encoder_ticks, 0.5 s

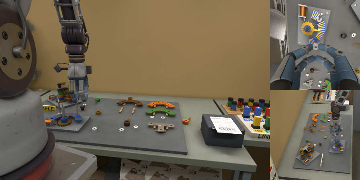R joints -23 31 124 0 25 -3, 646 172 123, -1 0 -100, 91 42 -1, 12, tips 19 -12 146, 18 16 147, -18 7 144, -18 -7 144. Torso joints 498. Base. Camera 84 -312 388, 87 38 -31, 40 -92 1
1791,2406,3459,2052,2331,2018,12,19,-12,146,18,16,147,-18,7,144,-18,-7,144,498,0,0,2048

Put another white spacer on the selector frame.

1791,2433,3460,2053,2303,2018,1,19,-4,144,18,6,144,-18,6,144,-18,-6,144,498,0,0,2048
